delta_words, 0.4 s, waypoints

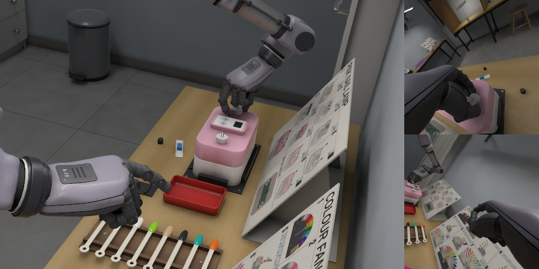R -51 467 530, 44 88 21, 79 -48 38, 0, tips 32 78 95, 26 110 122, 5 41 64, -11 37 59, -27 36 54. L 147 641 1159, 0 100 0, 92 0 40, 29, tips 15 -25 124, 22 -68 125, 5 -69 125, -11 -40 66, -27 -38 60. Base. Camera 759, 5 53 85, 100 -10 0

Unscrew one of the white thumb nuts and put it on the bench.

R right 0t500501500i500500500m500500500r500500500l500500500 L right 0 ccw 3 close 11t500491499i500506499m500506499r500500499l500500499 B500500500
